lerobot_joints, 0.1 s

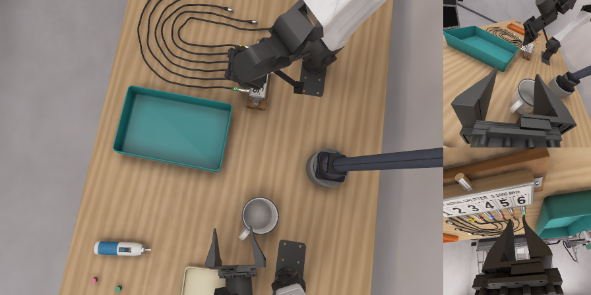R joints 41 -27 140 42 112 35, 250 -186 868, 54 -2 -84, -2 100 -3, 21. L joints -26 3 151 80 17 43, 224 190 946, 22 -96 -17, -96 -24 14, 75. Camera 256 123 1628, 3 -16 -99, -99 -16 -1
{"right_j1.pos": 41.2, "right_j2.pos": -27.4, "right_j3.pos": 139.7, "right_j4.pos": 42.4, "right_j5.pos": 111.6, "right_j6.pos": 34.6, "right_grip.pos": 28, "left_j1.pos": -26.4, "left_j2.pos": 2.6, "left_j3.pos": 151.4, "left_j4.pos": 80.2, "left_j5.pos": 16.7, "left_j6.pos": 42.6, "left_grip.pos": 100}

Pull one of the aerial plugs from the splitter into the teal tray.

{"right_j1.pos": 42.0, "right_j2.pos": -26.1, "right_j3.pos": 140.5, "right_j4.pos": 40.2, "right_j5.pos": 111.9, "right_j6.pos": 35.9, "right_grip.pos": 28, "left_j1.pos": -26.4, "left_j2.pos": 2.6, "left_j3.pos": 151.4, "left_j4.pos": 80.2, "left_j5.pos": 16.7, "left_j6.pos": 42.6, "left_grip.pos": 100}
